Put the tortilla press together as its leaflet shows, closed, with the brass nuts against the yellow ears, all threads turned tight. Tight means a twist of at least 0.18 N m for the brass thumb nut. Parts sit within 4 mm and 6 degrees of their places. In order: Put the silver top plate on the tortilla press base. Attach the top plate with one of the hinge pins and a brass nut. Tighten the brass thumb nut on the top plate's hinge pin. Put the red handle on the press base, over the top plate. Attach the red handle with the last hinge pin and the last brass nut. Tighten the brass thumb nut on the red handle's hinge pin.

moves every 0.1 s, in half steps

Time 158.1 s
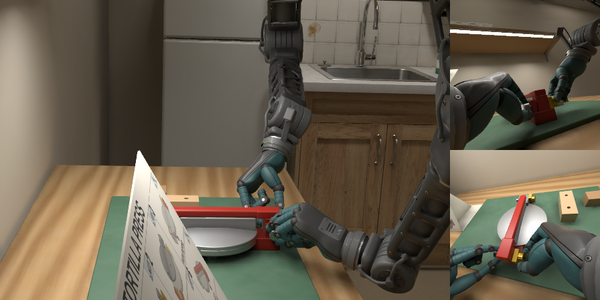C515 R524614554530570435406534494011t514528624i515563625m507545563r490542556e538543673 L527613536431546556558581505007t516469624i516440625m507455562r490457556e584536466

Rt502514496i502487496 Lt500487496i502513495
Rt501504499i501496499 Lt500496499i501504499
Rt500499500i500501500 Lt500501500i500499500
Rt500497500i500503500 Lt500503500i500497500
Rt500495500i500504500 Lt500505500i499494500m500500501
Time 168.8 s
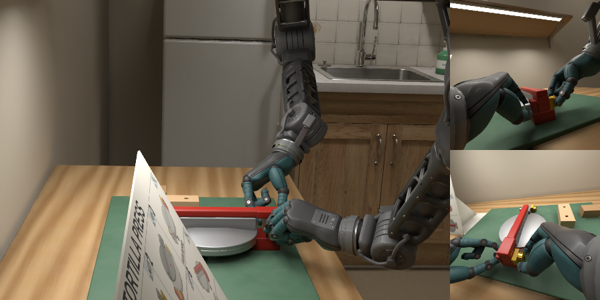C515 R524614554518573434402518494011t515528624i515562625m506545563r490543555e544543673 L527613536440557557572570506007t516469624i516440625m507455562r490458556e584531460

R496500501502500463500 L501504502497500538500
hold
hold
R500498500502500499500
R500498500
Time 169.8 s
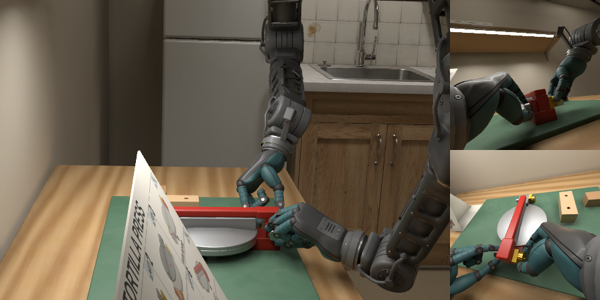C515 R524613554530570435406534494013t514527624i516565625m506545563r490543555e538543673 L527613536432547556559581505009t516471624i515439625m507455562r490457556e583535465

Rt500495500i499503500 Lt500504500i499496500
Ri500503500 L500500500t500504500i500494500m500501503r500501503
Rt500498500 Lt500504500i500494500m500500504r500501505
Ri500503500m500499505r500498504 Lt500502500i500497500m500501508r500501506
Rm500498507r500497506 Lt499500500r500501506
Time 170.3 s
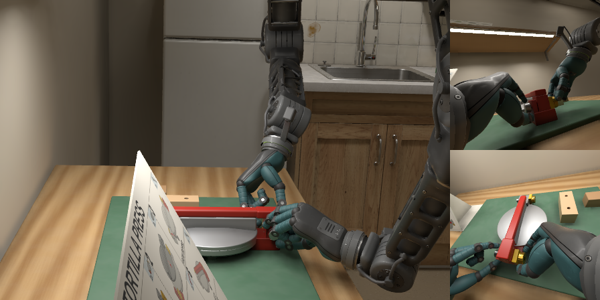C515 R524613554530570435406534494019t514523624i515569625m506545566r490542558e538543674 L527613536432547556559581505016t516475624i515432625m507456568r490459561e583535465

R500500500500500513500t501500500m500498508r500498507 L500500500501500489500r500501505
R503500500497500532500i500501500m500499504r500499506 L499498498504500469500m500500502
R510500500496500546500m500499503r500500504e557494491 L498496497504500454500t500499500m499500502
R508502501496500554500m500500502r500500503e529500488 L496494498504500446500r500500501
R507502499497500555500e491510485 L492494499504500444500m500500502
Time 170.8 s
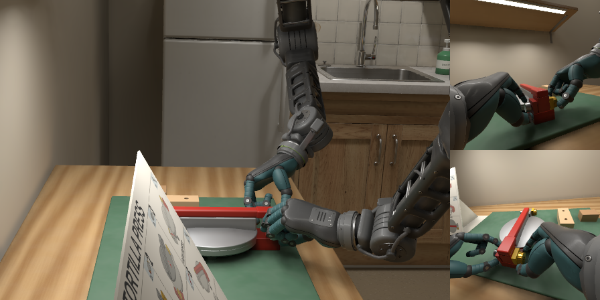C515 R524614555504574433400500493018t515523624i515571625m506542572r490541566e546542672 L527613536452566558583555507015t515474624i515432625m506456572r490460566e585528458

R507500499496500559500m500501502e466520476 L490496500503500442500m500500502e502452460
R507500499495500562500e470522468 L492498499503500439500
R506500501495500562500 L492498499505500438500
R507502499496500556500 L494498499504500444500m500500501
R506502498495498549500 L494496502505502451500e468474482
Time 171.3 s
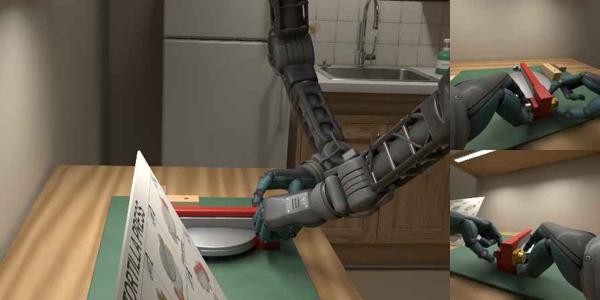C515 R525614554466564431414449494019t515523624i515571625m506543574r490541566e542548663 L526614536492579560600505508015t515474624i515432625m506457574r490460566e586517449

R504504499496498546500 L491498502504500454500e431470480
R503504500497500545500 L490500500504500454500e407464481
R504506499497500545500 L494504499503500452500
R504504499498500540500 L498504497502500458500
R500502500497500522500 L496502495
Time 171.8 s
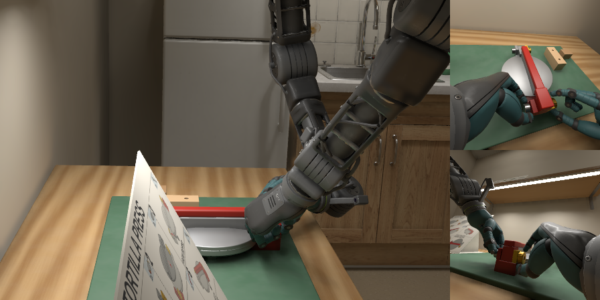C515 R525614554445544429441420496019t515523624i515571625m506543574r490541566e542551651 L526613536522575563594466506014t515474624i515433625m506457574r490460566e563508446

L500502497499500493500i499499501
hold
hold
hold
Rt500502500i500497500 Lt500496500i500506499
Rt500504500i500496500 Lt500495500i501508499
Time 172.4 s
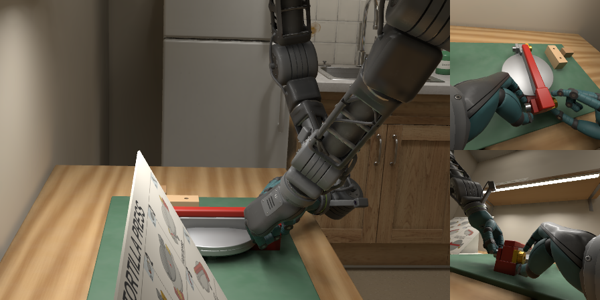C515 R525614554445543428441419496018t515523624i515570625m506543574r490541566e542552649 L526614536523574563594465506014t515473624i515433626m506457574r490460566e561507446

Ri500496500 Lt500495500
Rt500503500i500496500 Lt500496500i501505500
Rt500498500i500496500 Lt500498499i500502499
Ri500496500 Lt501490497i501509497m500500498r500500498
Ri500495500 Lt502483494i503516494m500500497r500500497
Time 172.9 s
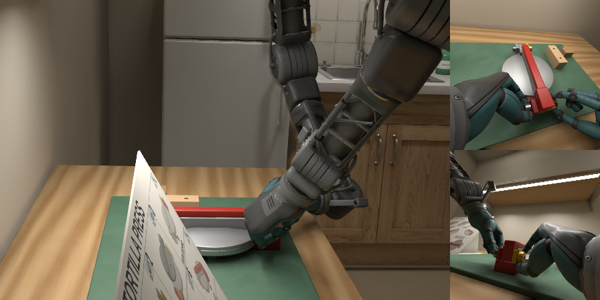C515 R525614554445543428441419496014t515525624i516565626m506543574r490541566e542552649 L526614536523574563594465506007t515470624i515439625m506456574r490460566e561507446

Rt500502500i500498499 Lt502480493i503518493m500500497
Rt501510498i501491497m500500498r500500498 Lm500500497r500500497
Rt501517496i502485494m500500497r500500497 Lm500500497r500500497
R500500500502500499500t501513497i502487496m500500497 Lt502482494m500500497
R500498500502500483500t501513497i502487496m500500497r500500497 L501500502499500516500m500500497r500500497
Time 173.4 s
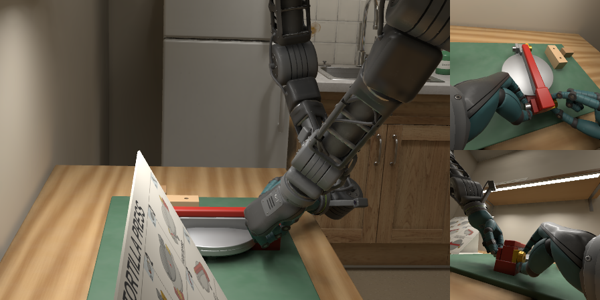C515 R525614554445544429441419496011t515527624i515562625m506544572r490541563e542552650 L526614536523574563594465506006t515469624i516440625m506456569r490460561e561507446

R498496501503500465500m500500497r500500497 L504498502497500535500
R498496501504500456500m500500497 L507498502496498544500t502481494i503517494m500500497r500499497e603540508
R496496501503500455500t502515496i502485495m500500497r500500497 L507498499496498546500
R496496501503500455500t503517495i503484494m500500497 L506500498496500546500m500500497r500499498
R496496501503500452500t503519495i503483494m500500497r500501497 L506502498495500549500e543526520
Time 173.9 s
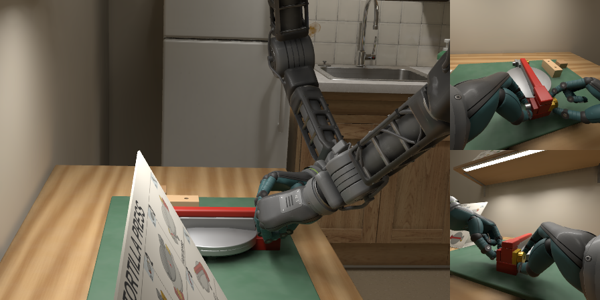C515 R524614554465563430416447494011t515527624i515562625m506544567r490541559e542548661 L526613536494580560600502508006t516469624i516440625m507456565r490459557e583516448

R493496501504500444500m500500497 L507502499496500556500
R493498501505500438500t502518495m500500497r500501498 L508502501496500564500m500499498r500499499
R493498501505500438500m500501498r500501498e512480539 L508502501496500564500
R493498501506500439500e528482529 L507504502496502564500
R493498501504500441500e520486520 L507504502495502562500e483552544
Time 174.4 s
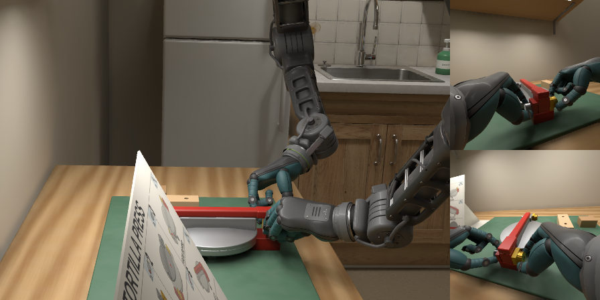C515 R524614554503574433400498493011t515527624i516562625m507544563r490542556e544543671 L527613536453567558584554507006t516469624i516440625m507455563r490458556e586526456

R493498501503500445500 L507504502496500556500
R493498501503500449500 L506504501497500551500
R496498501503500465500 L503502500497500535500
R500498500501500484500
L500500500
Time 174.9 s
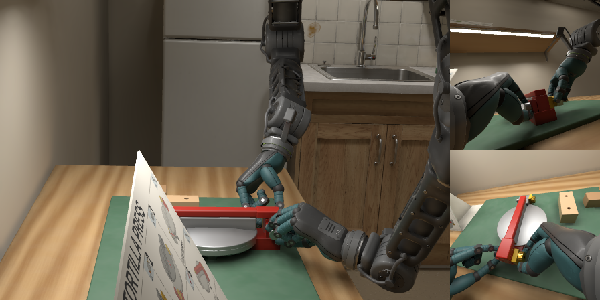C515 R524614554529570435406534494011t514528624i516563625m507545563r490542556e538543673 L527613536432546557559581505006t516469624i516440625m507455562r490458556e583535466

L500500500500500500500
R500496500
Rt503515495i502483494r500501500 Lt500483495i503516494r500499500
Rt501507498i501492498 Lt500492498i501508498
Rt500499500i500501500r500499500 Lt500501500i500499500r500501500
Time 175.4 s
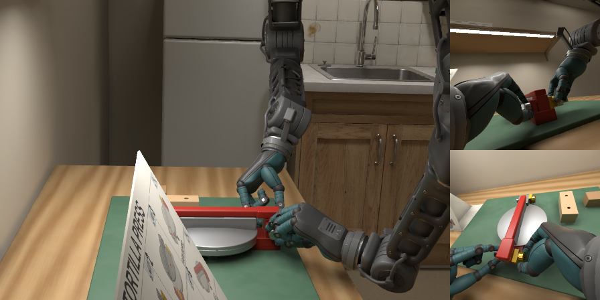C515 R524614554530570435406534494012t514528624i515563625m507545563r490543556e538543673 L527613536432546557559581505007t516469624i516439625m507455562r490457556e583536466

Rt500497500i500502500r500499500 Lt500502500i499497500r500501500
Rt500496500i500504500 Lt500504500i500496500
Rt501496500 Li500496500
Rt500498500i500503500m500500501r500500501
Rt501499500i500502500m500499505r500499505 Li500498500m500501504r500501504
